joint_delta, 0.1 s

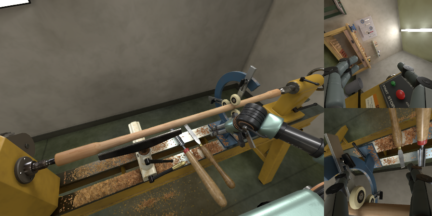R joints -18 67 125 -142 76 138, 432 -442 1081, 38 -22 -90, 24 96 -13, 126, tips 0 -76 146, 12 74 147, -12 74 147. L joints -54 24 95 -82 -98 -66, 66 592 1053, 13 96 26, 38 -29 88, 90, tips 0 54 146, 12 -53 146, -12 -52 147. Torso joints 896. Base. Head -17 46. Camera 128 -24 1659, 67 -20 -72, -29 -96 0

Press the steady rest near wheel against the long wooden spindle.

R511499480521469459499t500500500i500500500m500500500 L500500500500500500501t500501500i500501500m500500500
